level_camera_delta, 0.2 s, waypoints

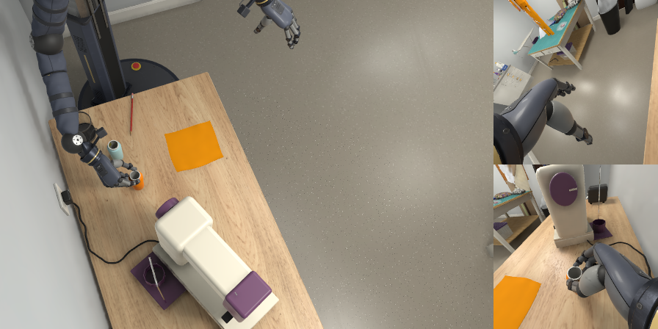R -224 1518 573, 67 71 22, 31 0 -95, 14, tips 16 26 124, 16 68 125, 6 43 71, -10 40 63, -21 39 57. L 203 1226 931, 0 100 0, -93 0 37, 96, tips 15 12 123, 21 -106 124, 4 -106 125, -13 -107 122, -28 -104 102. Camera 1629, 9 92 38, 100 -9 0

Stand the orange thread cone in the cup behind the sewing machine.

R500493500500500500486t501515496i502483495m500500497r500500497l501500499 L500500500
